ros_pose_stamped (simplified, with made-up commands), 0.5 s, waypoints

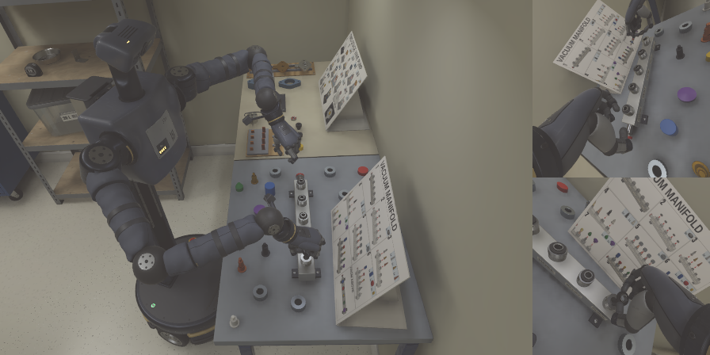R 647 -147 100, 0 0 -100, 85 53 0, 12, tips 17 28 106, 17 65 108, 6 44 69, -10 41 61, -21 40 55. L 474 172 153, 0 0 -100, -87 49 0, 20, tips 17 -22 106, 17 -72 107, 6 -43 74, -10 -41 65, -21 -39 60. Base. Camera 833 -791 1062, -30 65 -69, 93 35 -7
right_pose: {position: {x: 0.6466, y: -0.1472, z: 0.0995}, orientation: {x: -0.487, y: -0.873, z: 0.000, w: 0.001}}
right_gripper: {position: 0.0116}
right_thumb: {thumb_x: 0.0170, thumb_y: 0.0277, thumb_z: 0.1060}
right_index: {index_x: 0.0174, index_y: 0.0648, index_z: 0.1081}
right_middle: {middle_x: 0.0061, middle_y: 0.0439, middle_z: 0.0686}
right_ring: {ring_x: -0.0096, ring_y: 0.0407, ring_z: 0.0612}
right_little: {little_x: -0.0213, little_y: 0.0405, little_z: 0.0553}
left_pose: {position: {x: 0.4738, y: 0.1719, z: 0.1530}, orientation: {x: -0.504, y: 0.863, z: 0.002, w: 0.000}}
left_gripper: {position: 0.0201}
left_thumb: {thumb_x: 0.0166, thumb_y: -0.0223, thumb_z: 0.1058}
left_index: {index_x: 0.0167, index_y: -0.0717, index_z: 0.1073}
left_middle: {middle_x: 0.0063, middle_y: -0.0432, middle_z: 0.0739}
left_ring: {ring_x: -0.0099, ring_y: -0.0406, ring_z: 0.0655}
left_little: {little_x: -0.0214, little_y: -0.0395, little_z: 0.0595}
base: {forward: 0.0000, left: 0.0000, turn_left: 0.000}

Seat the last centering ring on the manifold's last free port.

right_pose: {position: {x: 0.6445, y: -0.1476, z: 0.0819}, orientation: {x: -0.487, y: -0.873, z: 0.000, w: 0.001}}
right_gripper: {position: 0.0102}
right_thumb: {thumb_x: 0.0171, thumb_y: 0.0282, thumb_z: 0.1053}
right_index: {index_x: 0.0175, index_y: 0.0624, index_z: 0.1073}
right_middle: {middle_x: 0.0061, middle_y: 0.0439, middle_z: 0.0688}
right_ring: {ring_x: -0.0097, ring_y: 0.0408, ring_z: 0.0611}
right_little: {little_x: -0.0211, little_y: 0.0405, little_z: 0.0552}
left_pose: {position: {x: 0.4737, y: 0.1721, z: 0.1531}, orientation: {x: -0.505, y: 0.863, z: 0.002, w: 0.000}}
left_thumb: {thumb_x: 0.0166, thumb_y: -0.0224, thumb_z: 0.1058}
left_index: {index_x: 0.0173, index_y: -0.0716, index_z: 0.1080}
left_middle: {middle_x: 0.0063, middle_y: -0.0432, middle_z: 0.0740}
left_ring: {ring_x: -0.0099, ring_y: -0.0406, ring_z: 0.0656}
left_little: {little_x: -0.0207, little_y: -0.0391, little_z: 0.0596}
